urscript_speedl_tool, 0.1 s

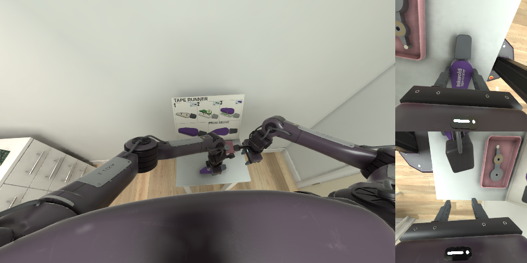R 258 681 261, 0 100 0, -18 0 98, 50. L 87 770 229, 0 100 0, 18 0 -98, 52. Base. Head -6 57. Camera 790, 0 84 54, 100 0 0

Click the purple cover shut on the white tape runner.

speedl(in_tool([0.003, -0.006, -0.003, 0.00, 0.00, 0.00]), a=5) # right
rq_move(139) # right
speedl(in_tool([-0.003, 0.003, -0.002, 0.00, 0.00, 0.00]), a=5) # left
rq_move(166) # left
set_base([0.000, 0.000, 0.00])
set_head([0.00, 0.00])
